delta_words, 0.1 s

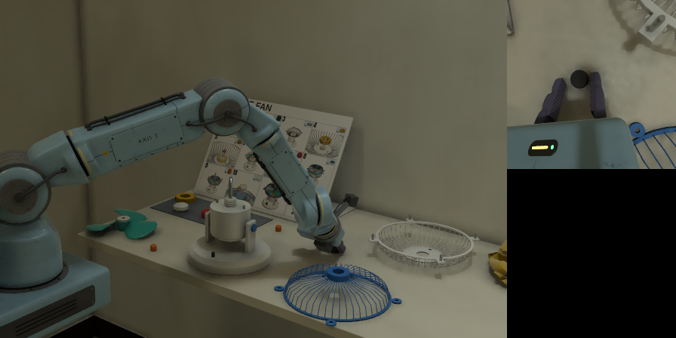R 216 717 1662, 41 72 56, 81 1 -59, 40. Camera 735, 1 30 95, 100 -2 0

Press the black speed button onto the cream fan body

R down 2 away 2 tipaway 0 close 9
